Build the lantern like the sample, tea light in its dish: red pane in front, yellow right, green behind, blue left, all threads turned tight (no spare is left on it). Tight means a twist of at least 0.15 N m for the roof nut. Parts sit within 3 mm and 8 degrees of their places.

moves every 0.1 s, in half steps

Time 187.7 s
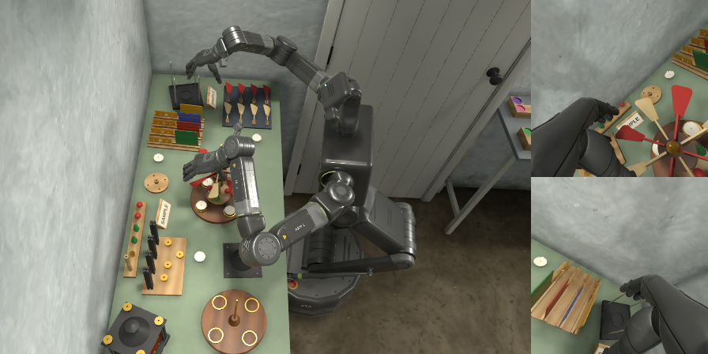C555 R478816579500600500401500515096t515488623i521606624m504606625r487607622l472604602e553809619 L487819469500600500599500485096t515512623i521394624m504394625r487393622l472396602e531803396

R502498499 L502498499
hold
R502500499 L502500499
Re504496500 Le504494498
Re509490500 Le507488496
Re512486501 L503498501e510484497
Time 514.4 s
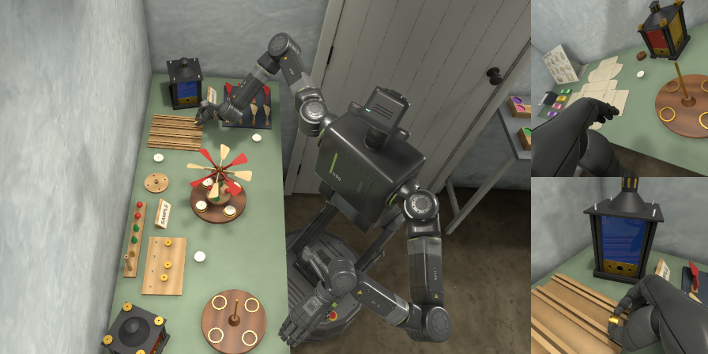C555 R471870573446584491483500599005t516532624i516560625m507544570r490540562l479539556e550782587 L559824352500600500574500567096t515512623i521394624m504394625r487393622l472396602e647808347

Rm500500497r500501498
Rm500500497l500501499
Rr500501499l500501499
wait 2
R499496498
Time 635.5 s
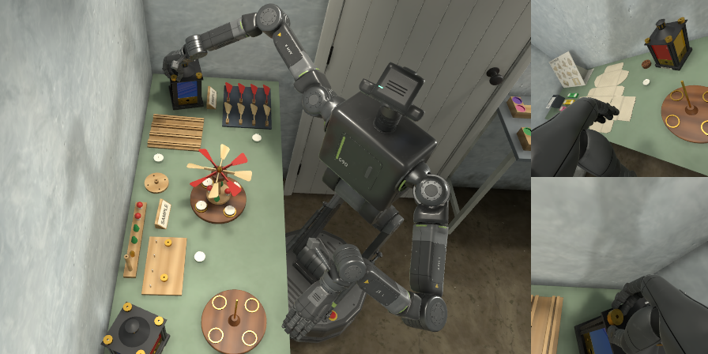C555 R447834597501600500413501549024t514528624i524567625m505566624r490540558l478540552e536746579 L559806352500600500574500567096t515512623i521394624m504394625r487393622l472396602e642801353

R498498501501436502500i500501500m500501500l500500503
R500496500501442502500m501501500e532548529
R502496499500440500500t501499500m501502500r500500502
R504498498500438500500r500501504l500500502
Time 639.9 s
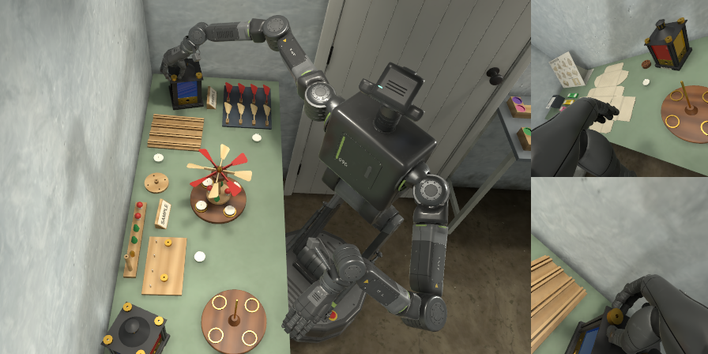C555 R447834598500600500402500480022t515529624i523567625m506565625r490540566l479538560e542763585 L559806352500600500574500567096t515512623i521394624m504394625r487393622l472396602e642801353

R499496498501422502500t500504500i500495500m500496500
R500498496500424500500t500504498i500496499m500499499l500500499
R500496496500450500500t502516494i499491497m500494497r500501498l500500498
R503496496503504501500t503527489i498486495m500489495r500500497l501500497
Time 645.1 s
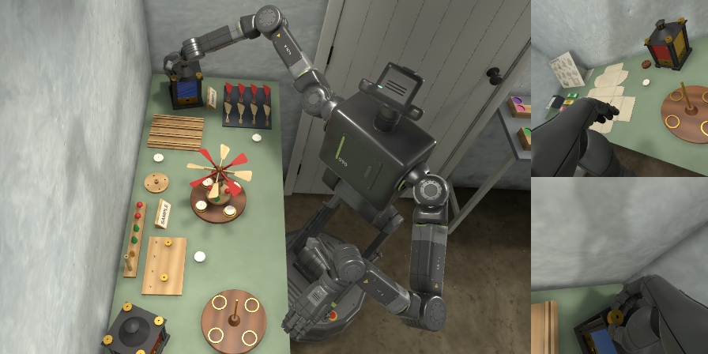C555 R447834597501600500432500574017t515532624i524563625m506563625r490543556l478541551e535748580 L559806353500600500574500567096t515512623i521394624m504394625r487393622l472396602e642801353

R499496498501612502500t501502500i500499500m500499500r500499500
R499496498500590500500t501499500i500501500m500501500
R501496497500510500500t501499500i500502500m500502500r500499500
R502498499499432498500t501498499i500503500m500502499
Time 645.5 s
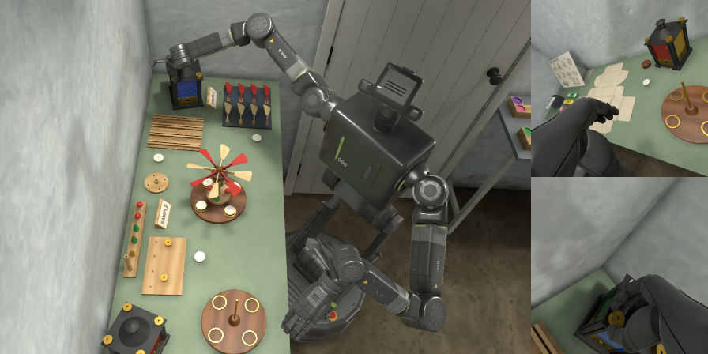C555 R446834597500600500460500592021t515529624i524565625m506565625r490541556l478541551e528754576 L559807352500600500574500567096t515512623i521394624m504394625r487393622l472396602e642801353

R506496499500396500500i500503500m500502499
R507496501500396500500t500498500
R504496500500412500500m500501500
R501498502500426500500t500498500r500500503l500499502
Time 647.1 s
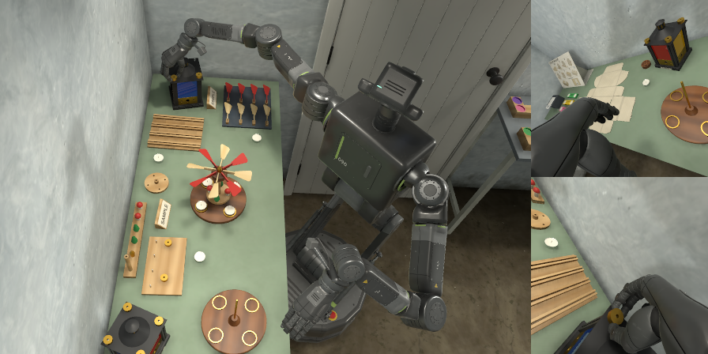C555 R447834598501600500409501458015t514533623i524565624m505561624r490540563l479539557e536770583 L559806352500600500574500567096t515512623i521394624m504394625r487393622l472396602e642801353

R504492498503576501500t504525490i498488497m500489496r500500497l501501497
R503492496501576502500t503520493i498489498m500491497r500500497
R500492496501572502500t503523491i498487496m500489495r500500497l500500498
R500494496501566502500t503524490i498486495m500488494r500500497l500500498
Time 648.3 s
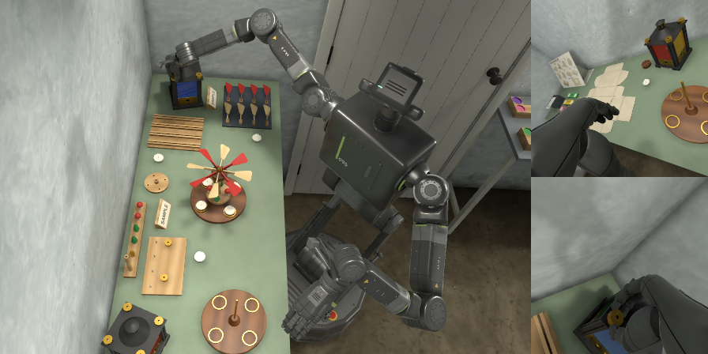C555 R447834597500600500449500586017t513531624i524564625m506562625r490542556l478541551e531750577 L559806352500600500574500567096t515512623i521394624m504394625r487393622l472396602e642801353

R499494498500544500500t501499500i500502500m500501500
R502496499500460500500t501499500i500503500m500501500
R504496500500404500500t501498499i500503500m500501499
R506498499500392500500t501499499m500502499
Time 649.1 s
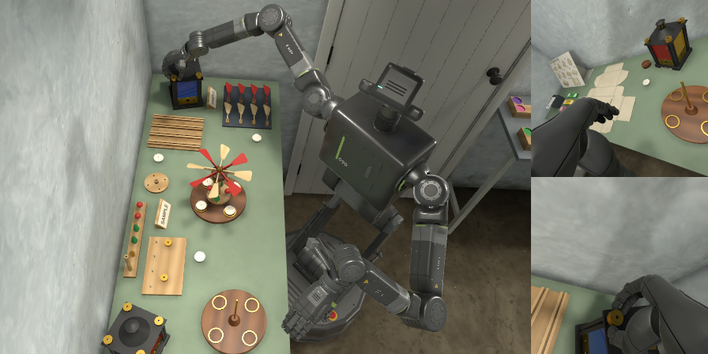C555 R447834597500600500405500532025t514527623i524567625m506567625r490540558l478540552e538748581 L559806352500600500574500567096t515512623i521394624m504394625r487393622l472396602e642801353

R500496500500440500500t501498501i500501500r500499504
R504498498499438498500i500501500m500501500r500501504l501499505
R503498496500434500500r500500504
R501498497500426500500
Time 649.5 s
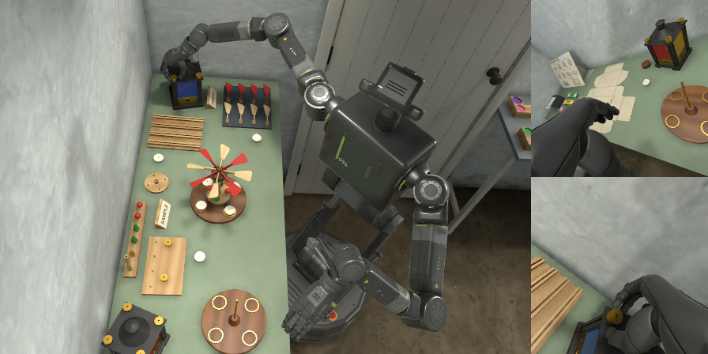C555 R447834598500600500401500489028t515525624i524568625m506568625r490540563l479539557e543760585 L559806353500600500574500567096t515512623i521394624m504394625r487393622l472396602e642801353

R498498496500422500500t500503500i500497500m501496500r500500504l500500503
R498498496501422502500t500504500i500495500
R498498496501426502500t500504500m500495500
R501496497503448501500t500504500i500501500m500497500
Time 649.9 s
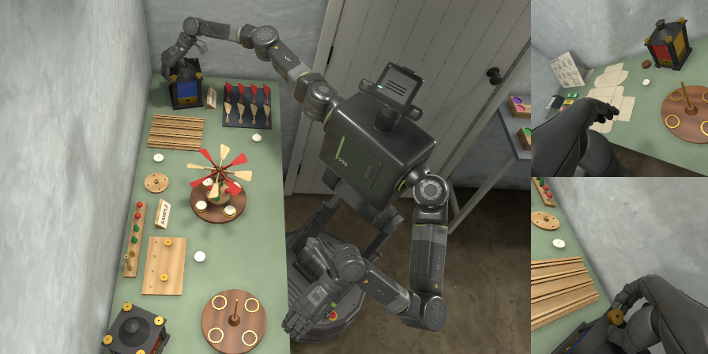C555 R446834598500600499419499441020t515529624i524565626m506563625r490540566l479539560e533771581 L559806352500600500574500567096t515512623i521394624m504394625r487393622l472396602e642801353

R501492497503474501500t500501500i499498500m500499500
Rt501512497i499494498m500496498r500500498l500500499
Rt502523491i498487496m499490495r500500497l501500497
Rt503528488i498485494m499486493
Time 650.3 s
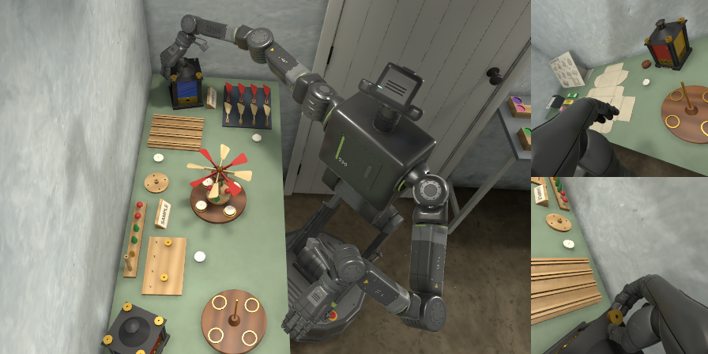C555 R446834598499600500423500437016t516532623i524564625m506562624r490540564l479539558e529772578 L559806352500600500574500567096t515512623i521394624m504394625r487393622l472396602e642801353

R503498496499508498500t501518494i498490497m500491496r500500497l501501497
R503498496499534498500t501515495i499491497m500493497r500500497l501500497
R504496498500558500500
R504496498503572501500t502518494i499491497r500500497l500500498
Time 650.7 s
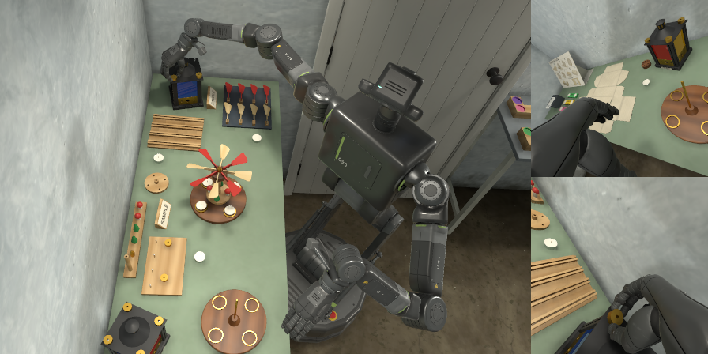C555 R447834598500600500409500459016t514532623i524563625m506562624r491540561l480539555e536770583 L559806352500600500574500567096t515512623i521394624m504394625r487393622l472396602e642801353

R504496498503578501500t503519493i498490497m500491496l500500498
R501494497501576502500r499500497l500500498
R501494497501572502500t503518494m500492497r499501497l500501498
R501494497500564500500m500491497
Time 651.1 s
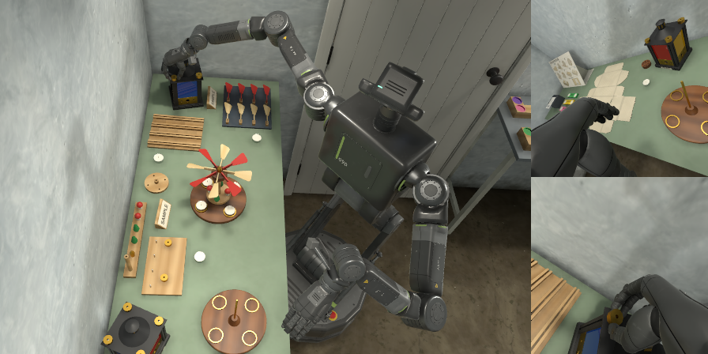C555 R447834597500600501400500509016t514532623i524564625m506562624r490541557l479540552e543758585 L559806352500600500574500567096t515512623i521394624m504394625r487393622l472396602e642801353

R500496496498560501500t502513496i498492498m500494498
R500496496498560501500r500501499l500501499
R500496496498560501500t503512496i498493498m500495498r500502499
R500498496500564500500l500501499e471482479
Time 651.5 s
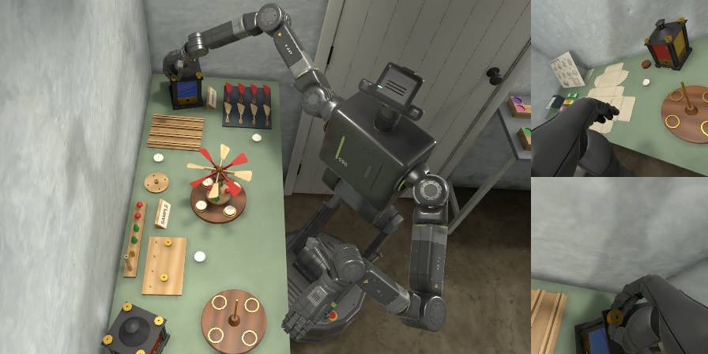C555 R447834597500600500412500548017t514531624i524563625m506562625r490542556l478541551e537746580 L559806352500600500574500567096t515512623i521394624m504394625r487393622l472396602e642801353

R500496496500578500500
R500496496500594500500t502511497i499494498m500495498
R499496498500608500500t501504499i500498499m500498499
R498496496500606500500t500499500i500501500m500501500
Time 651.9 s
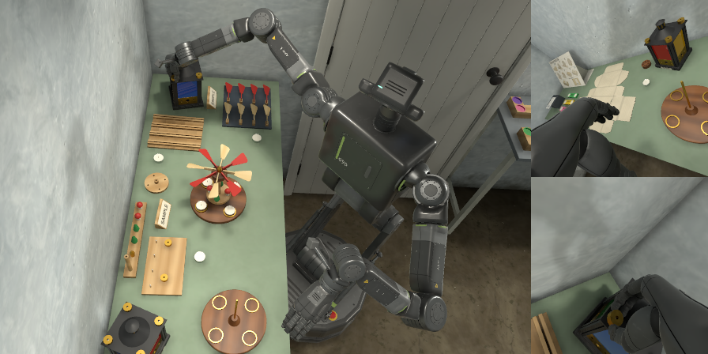C555 R447834597500600500459500591018t513530624i524563625m506562625r490543556l478542551e530749576 L559806352500600500574500567096t515512623i521394624m504394625r487393622l472396602e642801353

R501496497500536500500t501499500i500502500
R502496499500452500500t501499500i500503500m500502500
R504496500500402500500t501498500i500503500m500502500
R506496499500396500500t500498500m500502500e547470521
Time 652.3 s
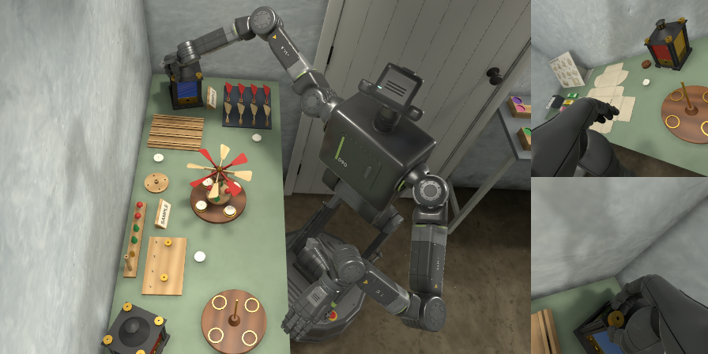C555 R446834597500600500441500581022t514528624i524566625m506565625r490543556l478542551e531747577 L559806352500600500574500567096t515512623i521394624m504394625r487393622l472396602e642801353

R506498499500408500500
R503498501500422500500i500501500m500502500r500498502l500499501
R499498503500436500500t500499500r500497503l501497503
R498498501500442500500r500497504l501498505
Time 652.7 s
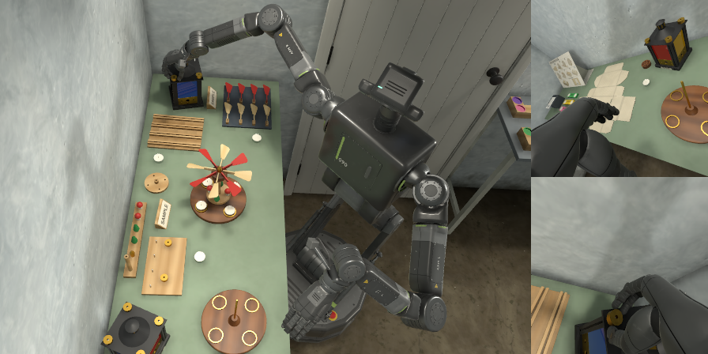C555 R447834598500600500405500532026t514527624i524568625m506567625r490540558l478539553e538747581 L559806352500600500574500567096t515512623i521394624m504394625r487393622l472396602e642801353

R501498497500444500500t501499500m500501500r500499505
R503498496500440500500r500500504l500500503
R502498499500436500500t501502500i500498500m500497500r500501506l500500505
R501498497500428500500t500503500i500496500m500495500
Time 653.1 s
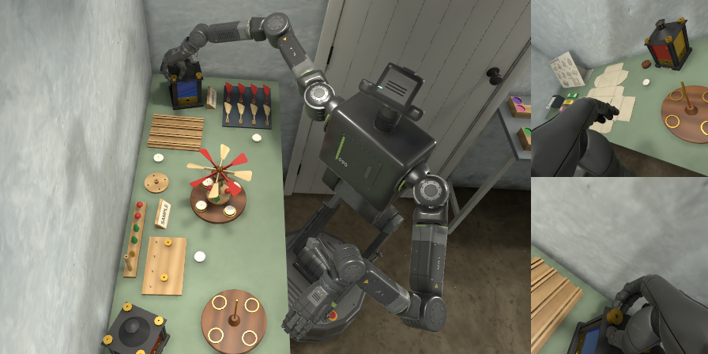C555 R447834598500600500400500491025t515527624i524567625m506566625r490540564l478539558e542760585 L559806352500600500574500567096t515512623i521394624m504394625r487393622l472396602e642801353

R499498498500422500500
R498498496501422502500t500503501i500501500m500496500
R500498496501426502500m500501500
R503496496501462502500t500499500i499499500m501500500
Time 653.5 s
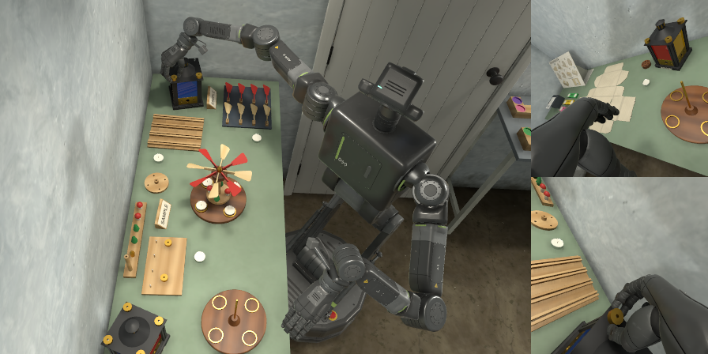C555 R446834598500600500418499443021t515530625i524567625m506563625r490541566l478539560e534771581 L559806353500600500574500567096t515512623i521394624m504394625r487393622l472396602e642801353

R503494496502514499500t501511496i499492498m500494497r500500498l501500498
R505496497502556499500t502523491i498487496m499488495r500500497l501500497
R504494498502574499500t502516495i499492498m499491497
R504492498501578502500t503518494i499491497m500491496r500500497l501500497
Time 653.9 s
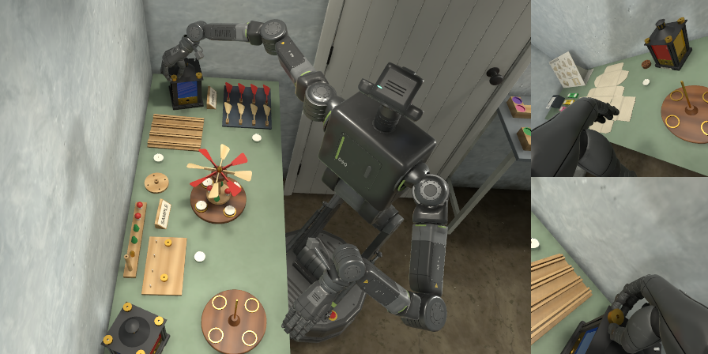C555 R447834598501600500403501477016t514532623i524564625m506562625r490540563l479539557e540767585 L559806352500600500574500567096t515512623i521394624m504394625r487393622l472396602e642801353

R501492497501574502500t503520493i498489497m500489496r500500497
R501492497501568502500t503523491i498487496m500488495l501500498
R500492496501564502500t504525490i497486495m499487494r500500497l500500498
R500494496501560502500t503517494i498490497m500491496l500500498
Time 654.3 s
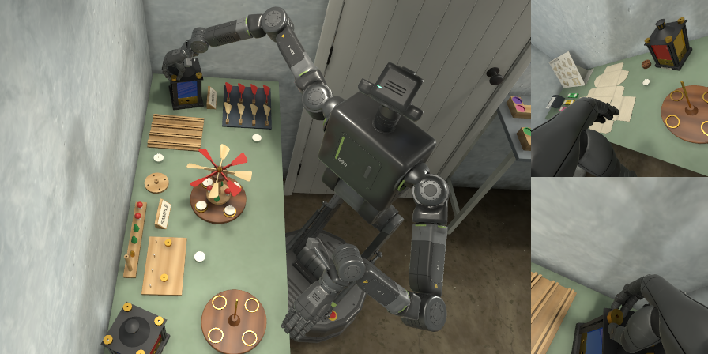C555 R447834597500600501403500523015t515532623i524564625m506561625r490540560l479539554e541752583 L559806352500600500574500567096t515512623i521394624m504394625r487393622l472396602e642801353

R500494496499558503500t502514496i498492498m500493497r500500497l500500498
R500494496498558501500t502513496i499493498m500494497r500501497l500501498
R500494496498566501500t502512496
R500494496500582500500t502511496i499493498m500494497l500501499e470510486
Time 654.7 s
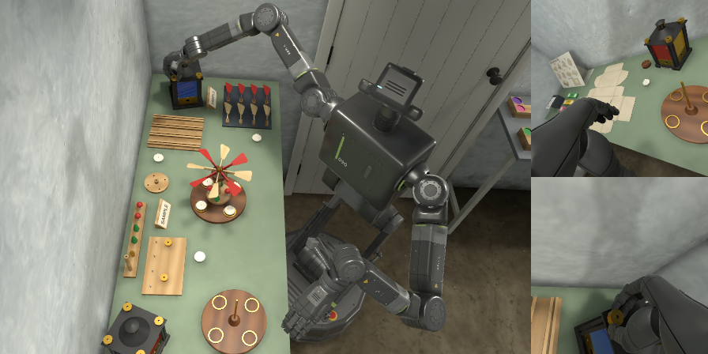C555 R447834597500600500421500562016t514531624i524564625m506561625r490541557l479540552e534744578 L559806352500600500574500567096t515512623i521394624m504394625r487393622l472396602e642801353

R500494496500598500500t502508498i499496499m500496499
R498494496500610500500t500502500i500499500m500499500r500500501
R501494497500590500500t500499500i500501500m500501500l500499501
R501494497500512500500i500502500m500501500
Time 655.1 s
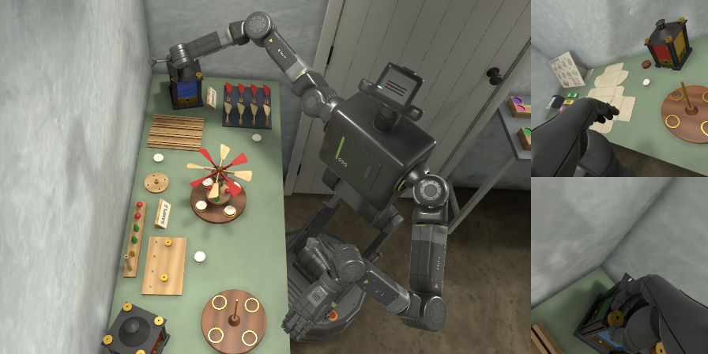C555 R446834597500600500469500595019t513530624i524564625m506563626r491541558l479540552e527752575 L559806352500600500574500567096t515512623i521394624m504394625r487393622l472396602e642801353

R504496498500434500500t501499500i500503500m500501499
R504496500500398500500t501498500i500503500m500502499
R506498499500400500500t501497500m500503499
R502498499500416500500t500498500
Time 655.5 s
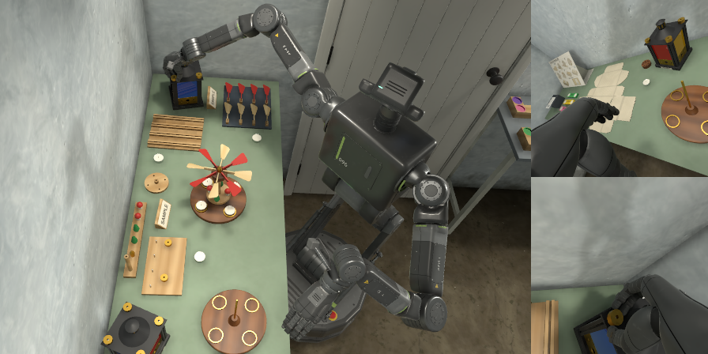C555 R447834597500600501420500559025t515527624i524568625m506566624r491541558l478539553e533745577 L559806352500600500574500567096t515512623i521394624m504394625r487393622l472396602e642801353

R500498500498432501500t500498500m500502500r500499501l501500501
R500496500500440500500t500499500m500501501r500500503l500500503
R500496500500444500500m500501501r500500504
R502496499500442500500r500500503
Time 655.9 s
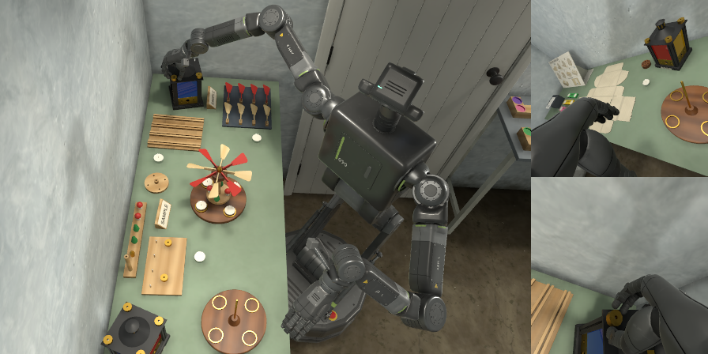C555 R447834598500600500402500522027t514526624i524568625m506568625r491541561l478539555e539749582 L559806352500600500574500567096t515512623i521394624m504394625r487393622l472396602e642801353

R501498497500438500500l500500502
R501500497502434499500r499500502
R501500497502428499500
R501498497501424502500t501503500i500497500m500496500r500500504l501500503
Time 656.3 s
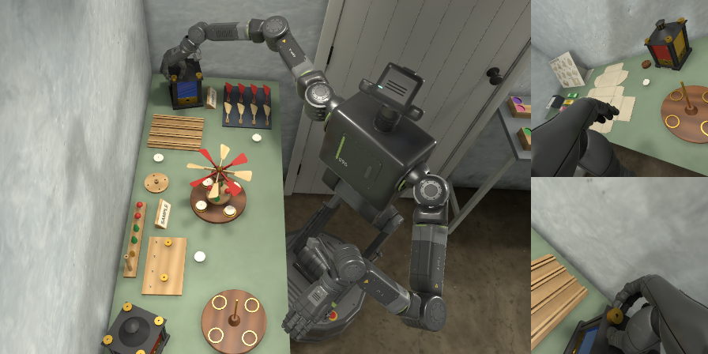C555 R447834598501600500403501476027t514526624i524568625m506568625r490541564l478539557e542763585 L559806353500600500574500567096t515512623i521394624m504394625r487393622l472396602e642801353

R498496496501422502500t501504500i500496500m500495500
R498498496500426500500i500496500m500495500r500500502
R500496496500446500500t500503501i500501500
R501492497501474502500t500499500i500499500
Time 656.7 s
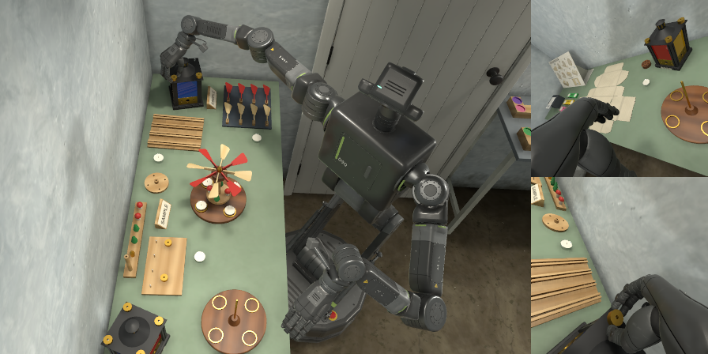C555 R446834598500600500422500437021t516529625i524566625m506563626r490540566l479539560e529771579 L559806352500600500574500567096t515512623i521394624m504394625r487393622l472396602e642801353

Rt500509498i499495499m500496498r500500498l500500499
Rt501517494i499490497m500492496r500500497l500500497
Rt501513496i499494498m500494497
R503498496500510500500t501515495i499492498m500492497r500500497l501500497
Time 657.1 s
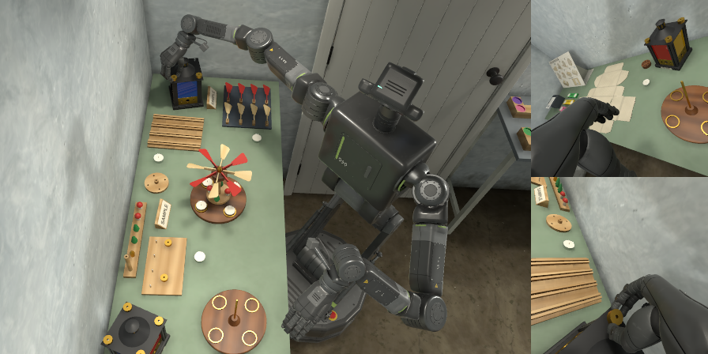C555 R446834598499600500423499436017t516531624i524564625m506562625r490540564l479539557e528771578 L559806352500600500574500567096t515512623i521394624m504394625r487393622l472396602e642801353

R503498496501534497500t501517494i498492497m500491496r500500497l501501498
R504496498502558499500t501518494i499491498l501501498
R504496498502572499500t502519493i498490497m500490496r500500497l500500498
R504496498501576502500t503521493i498489497m500489496l500500498
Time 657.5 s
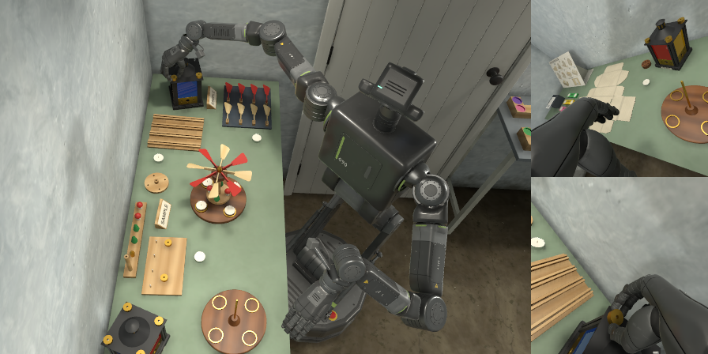C555 R447834597501600500404501472016t514532623i524563625m506562625r490540560l479540554e539767584 L559806352500600500574500567096t515512623i521394624m504394625r487393622l472396602e642801353

R501496497501576502500t504523492i498488496m499488495r500501497l500500498
R501494497501572502500m499487495r500501497l500501498
R501494497500566500500t504521492i498489496m499488495l500501498
R501496497498560501500t503518494i498490497m500491496r500501498
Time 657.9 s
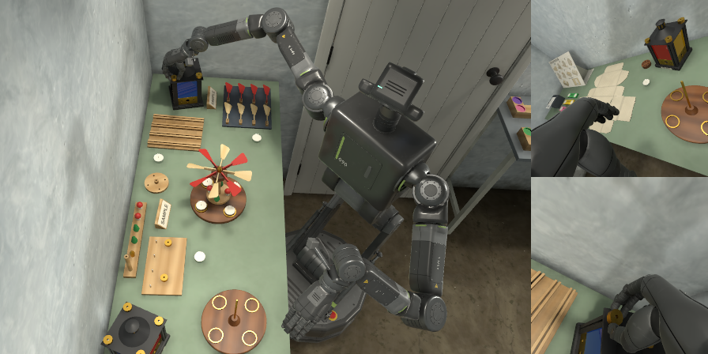C555 R447834597501600501402500519015t515532624i524563625m505561625r490541557l478541552e541754584 L559806352500600500574500567096t515512623i521394624m504394625r487393622l472396602e642801353

R501496497498558501500t502515495i498492498m500493497l500501499
R500496496498558501500t502514496i498493498m501494498r499501499
R500496496500562500500t502512496i498494498m501495498r499502499
R500498496500572500500t502511497
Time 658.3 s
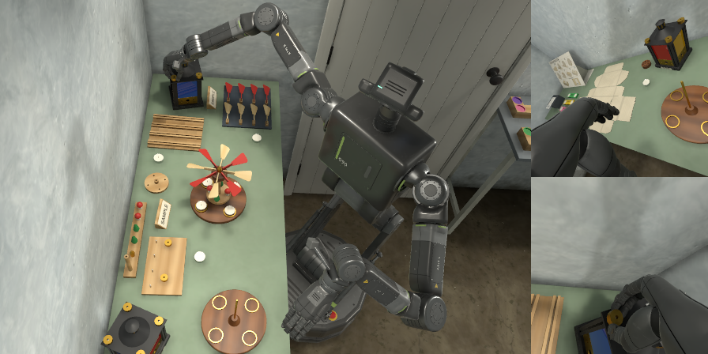C555 R447834597500600500418500557016t514531624i524563625m506562625r490543556l478542551e534744578 L559806352500600500574500567096t515512623i521394624m504394625r487393622l472396602e642801353

R500498496500586500500t502509498i499495499m500495498
R500496496500600500500t501505499i500498499m500498499r500499500
R498496496500612500500t501500500i500501500m499500500
R501496497500560500500t501499500m500501500
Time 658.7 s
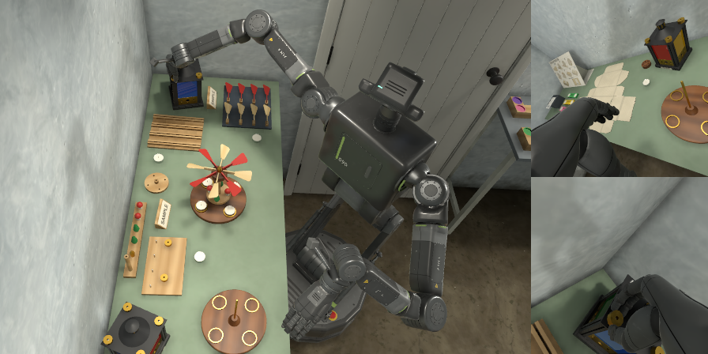C555 R446834597500600500471500596019t514530624i524564625m506563626r490542556l478542551e527749574 L559806352500600500574500567096t515512623i521394624m504394625r487393622l472396602e642801353

R502498499500476500500t501499500i500502500m500501500
R504498500500414500500t501498499i500503500m500501499
R506498499500396500500t500497499i500504500m500503499
R506496499500406500500m500503499
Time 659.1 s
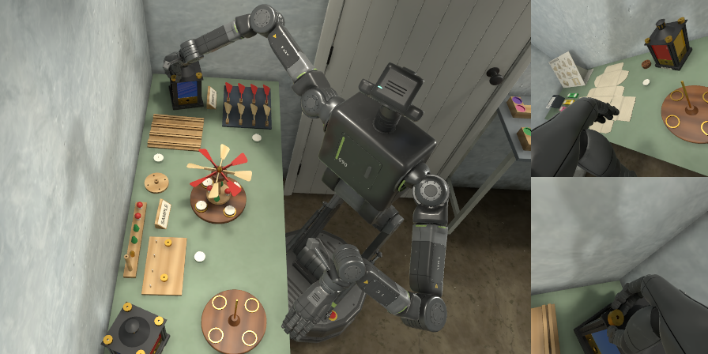C555 R447834597500600501425500567025t515527623i524567625m506566625r490542556l478542551e531744576 L559806352500600500574500567096t515512623i521394624m504394625r487393622l472396602e642801353

R502496499500420500500t500498500i500501500m500503500
R498496501500436500500r500499504l501498502
R498498501500442500500t500499501l500499503
R502498499500444500500r500499507l501498506
